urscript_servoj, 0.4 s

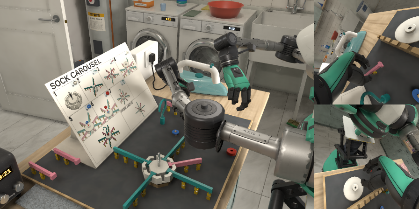R joints 91 60 -71 117 129 -94 -75, 336 -150 131, 0 0 -100, -74 67 0, 25, tips 15 27 124, 23 67 125, 7 67 125, -10 41 66, -21 39 59. L joints 97 1 -87 54 112 -61 -63, 566 -153 70, 21 -5 -98, 27 96 0, 24, tips 14 -27 124, 24 -67 126, 6 -66 126, -10 -41 66, -21 -39 60. Torso joints 220. Base. Camera 184 739 648, 40 -75 -52, -88 -47 0
servoj([1.5820, 1.0519, -1.2400, 2.0488, 2.2432, -1.6484, -1.3161]) # right
rq_move(188) # right
set_thumb([0.015, 0.027, 0.124]) # right
set_index([0.023, 0.067, 0.125]) # right
set_middle([0.007, 0.067, 0.125]) # right
set_ring([-0.010, 0.041, 0.066]) # right
set_little([-0.021, 0.039, 0.059]) # right
servoj([1.6851, 0.0210, -1.5161, 0.9459, 1.9463, -1.0664, -1.1022]) # left
rq_move(190) # left
set_thumb([0.014, -0.027, 0.124]) # left
set_index([0.024, -0.067, 0.126]) # left
set_middle([0.006, -0.066, 0.126]) # left
set_ring([-0.010, -0.041, 0.066]) # left
set_little([-0.021, -0.039, 0.060]) # left
set_torso([0.220])
set_base([0.000, 0.000, 0.0000])

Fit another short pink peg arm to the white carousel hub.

servoj([1.5811, 1.0520, -1.2408, 2.0489, 2.2422, -1.6477, -1.3167]) # right
rq_move(187) # right
set_thumb([0.015, 0.026, 0.124]) # right
set_index([0.023, 0.066, 0.125]) # right
set_ring([-0.010, 0.041, 0.065]) # right
servoj([1.6556, 0.0278, -1.5230, 0.9552, 1.9307, -1.0414, -1.1117]) # left
rq_move(220) # left
set_thumb([0.015, -0.032, 0.124]) # left
set_index([0.024, -0.061, 0.126]) # left
set_middle([0.006, -0.059, 0.126]) # left
set_ring([-0.010, -0.040, 0.065]) # left
set_base([0.000, 0.000, -0.0001])
